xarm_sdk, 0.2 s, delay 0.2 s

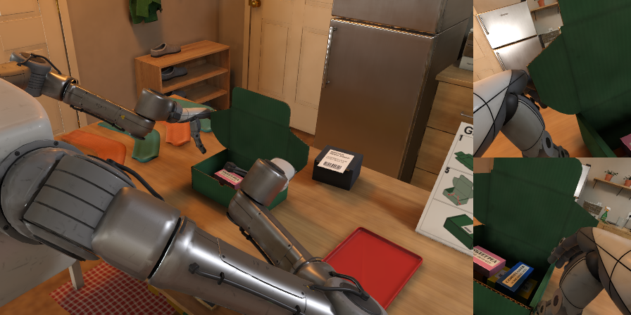R 637 -129 92, 28 37 -89, 95 6 32, 63, tips 12 11 134, 25 90 135, 7 91 135, -11 92 131. L 733 151 91, 27 -37 -89, -95 6 -31, 75, tips 11 -5 134, 25 -96 136, 6 -97 135, -12 -98 132. Base. Camera -107 -634 700, 67 55 -50, 65 -76 3
right.set_servo_cartesian([637.1, -128.7, 91.8, 160.0, -19.6, 100.4])
right.set_gripper_position(519)
right.move_thumb(12.2, 11.2, 133.5)
right.move_index(24.6, 90.3, 135.2)
right.move_middle(6.7, 91.2, 135.5)
right.move_ring(-11.1, 91.8, 131.1)
left.set_servo_cartesian([732.8, 150.8, 90.8, -160.8, -19.7, -100.4])
left.set_gripper_position(618)
left.move_thumb(11.1, -4.9, 134.4)
left.move_index(25.3, -96.1, 135.7)
left.move_middle(6.2, -96.8, 135.1)
left.move_ring(-11.7, -97.6, 131.8)
base.move(0.0, 0.0, 0.0)

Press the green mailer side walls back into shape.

right.set_servo_cartesian([637.9, -125.4, 69.2, 160.0, -19.5, 100.4])
right.set_gripper_position(415)
right.move_thumb(12.7, 12.7, 133.6)
right.move_index(24.6, 89.4, 135.3)
right.move_middle(6.7, 88.3, 134.9)
right.move_ring(-11.1, 89.2, 131.1)
left.set_servo_cartesian([711.2, 150.1, 91.1, -160.8, -19.8, -100.4])
left.move_index(25.3, -96.2, 135.7)
left.move_middle(6.4, -96.0, 135.2)
left.move_ring(-11.6, -97.8, 131.8)
base.move(0.1, 0.0, 0.0)
